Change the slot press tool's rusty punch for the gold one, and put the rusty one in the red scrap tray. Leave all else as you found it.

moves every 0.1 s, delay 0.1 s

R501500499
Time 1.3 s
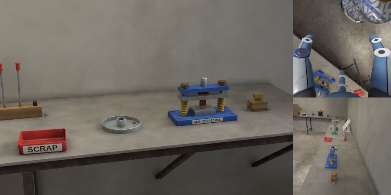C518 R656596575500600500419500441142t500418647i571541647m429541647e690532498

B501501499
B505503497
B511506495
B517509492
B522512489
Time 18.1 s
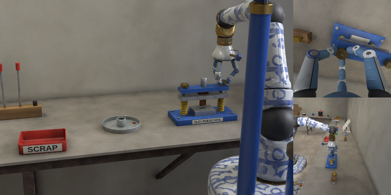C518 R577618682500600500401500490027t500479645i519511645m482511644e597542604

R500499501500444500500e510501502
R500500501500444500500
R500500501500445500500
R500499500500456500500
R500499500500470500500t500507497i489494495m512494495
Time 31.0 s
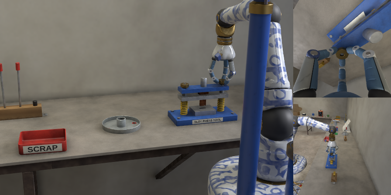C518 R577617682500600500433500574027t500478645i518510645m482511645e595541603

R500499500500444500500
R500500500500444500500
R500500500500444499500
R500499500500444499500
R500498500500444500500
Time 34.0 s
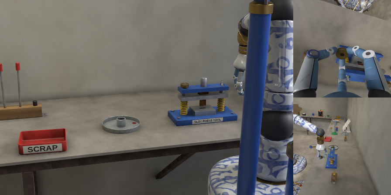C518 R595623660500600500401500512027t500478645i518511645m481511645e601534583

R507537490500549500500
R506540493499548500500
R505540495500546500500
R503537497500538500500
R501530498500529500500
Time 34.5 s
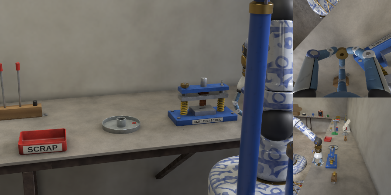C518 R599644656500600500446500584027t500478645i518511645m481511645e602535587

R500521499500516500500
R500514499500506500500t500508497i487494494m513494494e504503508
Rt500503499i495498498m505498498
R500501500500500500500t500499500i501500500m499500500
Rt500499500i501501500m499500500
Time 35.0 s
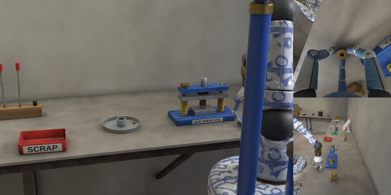C518 R599652655500600500465500594028t500477645i518511645m481511645e603537593

Rt500498500i501501500m499501500
Rt500498500i502501500m498501500
Rt500497500i502501500m498502500
Rt500498500i502501500m498501500
R500500500t500498501i504502501m497502501
R500499500t500498501i504502501
R500494500t500498501m497502501
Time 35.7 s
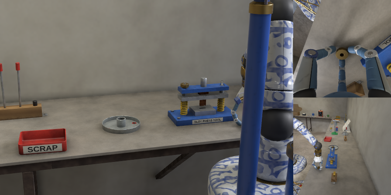C518 R599653655500600500465500594038t500473646i523514646m477513646e603537593

R500487500500502500500t500498500
R499476501500510500500i502500500
R496464501500519500500t500497500i503501500m498501500
R490454503500530500500m498501500
R484450505500538500500
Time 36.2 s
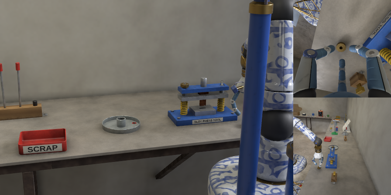C518 R598640656500600500484500599045t500469646i526515646m474515646e602535587

R476451507500544500500
R469455509499548500500
R464460510499550500500
R461465511500550500500
R458470512500549500500
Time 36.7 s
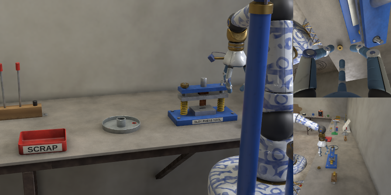C518 R582616660500600500564500577047t500468646i527516646m473516646e598534582

R455475513500549501500
R452480514500550501500
R450484514500549500500
R447490515500548500500
R448497515501545501500
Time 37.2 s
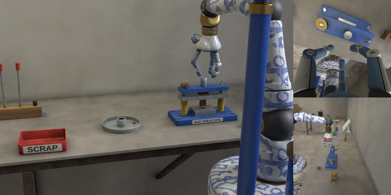C518 R557604667501600500600499498047t500468646i527516646m473516646e592537592

R455507513501538501500
R464516510500529500500
R479517507500519500500
R491514503501511501500
R499507500501505501500
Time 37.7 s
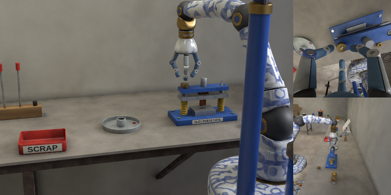C518 R539610672501600499584499446047t500468646i527516646m473516646e581543603

R500502500
hold
hold
R500503499
R500507499t500503499i496498499m505497499
R500512499t500501500i499500500m501500500
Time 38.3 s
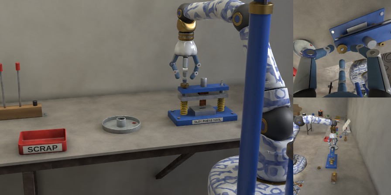C518 R539611672500600500582500443047t500468646i527516646m473516646e581543603

R500515500t500503499i496498499m504498499
R500513500t500499501i501501501m498501501
R501509500t500501501i499499501m501499501
Rt500503501i498498501m503498501
R500501500t500505500i496498500
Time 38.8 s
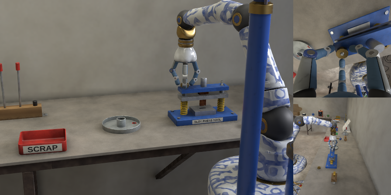C518 R539618672500600500582500443043t500470647i526515646m474515647e581544603

Rt500506500i496497500m505497500
Rt500506500i496498500m505497500
Rt500505500i496498500m505497500
Rt500501500i496498500m505497500
Rt500502499i499499500m502499499
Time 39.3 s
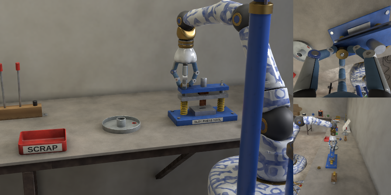C518 R539618672500600500582500443030t500477647i520512647m481511648e581544603

Rt500511495i488493494m513493493
Rt500520491i478488487m523487486
Rt500525487i471484481m530483480
R501499500500499500500i472484482m529483480
R501499499500490500500i473485482
R500499499500478500500i474485483
R500499499500462500500e507501505
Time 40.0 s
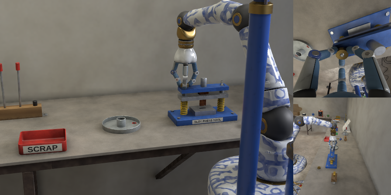C518 R539618672500600500585500448026t500479646i517511646m481509647e581544603

R500499499500450500500i476482483m531486480
R501499500500445500500i477479483m532490481
R501498500500443500500i480475483m533495482
R501498500500443500500i484471483m535500482
R501498500500442500500i484470483m535501482
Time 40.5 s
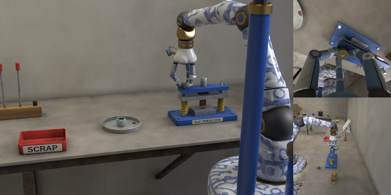C518 R538618672500600500595500531025t500480646i511518645m479500645e585544605

R500498501500443500500
R499499502500443500500
R498499502500444500500e509503508
R497499501500443500500
R497499501500443500500i474476481m529495483
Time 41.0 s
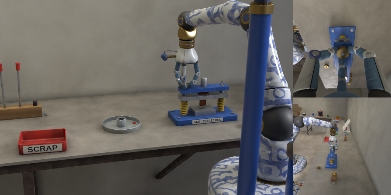C518 R540618672500600500520500598024t500480646i521512646m485507646e589545608

R496499500500443500500
R496499499499443500500
R497499498499444500500
R497499498500444500500
R497499497500443500500e510505509
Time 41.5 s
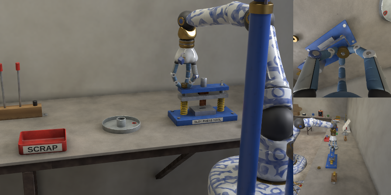C518 R539618673500600500425500566024t500481646i521512646m485508646e593546611

R497499496500443500500
R498499496499443499500t500521489i473476480m528495483
R499499496500443499500
R500499496500443500500
R501499495500444500500
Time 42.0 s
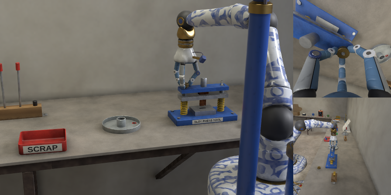C518 R538618673500600500405500468024t500481646i522512646m485509646e597549616

R501499496500443499500e511509510
R502499496500444499500e512510512
R503499497500446500500m528496484
R503499498500456500500
R504499498500469500500t500516492i478481486m520493489
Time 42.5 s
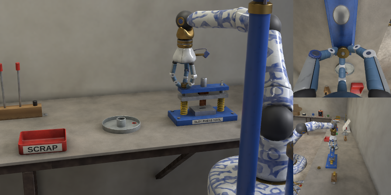C518 R538618672500600500479500402024t500480646i522511646m486508646e602554621

R504499499500484499500t500505498i492493497m508499497
Rt500499500i500500501m500501500
Rt500499500i502500500m500502500
R503500500500502500500t500499500i503500500m500502500
R502500499500511500500t500499500i503501500m501502499
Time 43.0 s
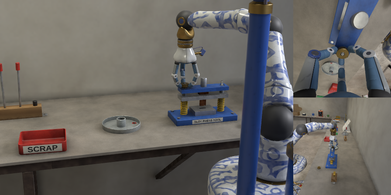C518 R538618672500600500508500400029t500478646i522512647m481508647e603555623

R501500499500523500500t500495500i505503500m498505499
R501500500500538500500t500492500i504503500m494507499
R500500500500550500500t500492500i502502500m493507499
R500500500500556500500t500496500m495503500
R500499500500556500500e492493491
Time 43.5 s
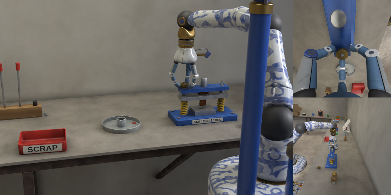C518 R539618672500600500457500410043t500470647i527514647m476515646e601552619

R500499500500556500500t500501500
R500500500500557500500
R500500500500556500500
R500500500500556500500
R500499500500556500500
